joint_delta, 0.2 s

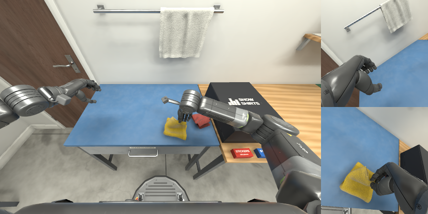R joints 61 35 -71 114 45 -98 84, 420 -112 262, -24 7 -97, 94 -25 -25, 0, tips 16 42 122, 22 56 126, 4 54 124, -12 49 122, -28 51 109. L joints 75 89 -77 125 56 -31 47, 458 312 424, 38 -24 -89, -89 15 -42, 46, tips 15 -16 125, 21 -77 126, 4 -78 126, -12 -78 122, -28 -80 110. Torso joints 342. Base. Head 0 48. Camera 75 1 773, 66 0 -75, 0 -100 0

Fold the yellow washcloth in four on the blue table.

R502503492560468466537500t501511495i499489496m500498499l500500500 L500500500500500500500501t500500500i500500500r500500500l500500500 B500500500
